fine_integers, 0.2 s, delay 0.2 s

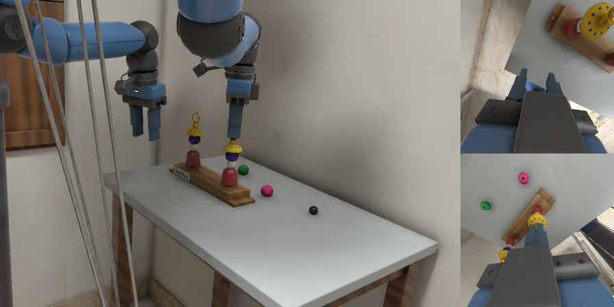R 453 100 156, 0 0 -100, -62 -78 0, 4. L 333 281 120, 11 4 -99, 32 -95 0, 41. Base. Camera -229 -681 411, 63 73 -28, 77 -63 9
45268,9975,15596,29623,-10359,17,355,33253,28062,12009,-30784,-5013,-1862,4079,0,0,0

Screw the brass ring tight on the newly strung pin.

45183,10013,15567,28729,-12612,24,0,33219,28085,12012,-30787,-5014,-1867,4079,-1,1,-1
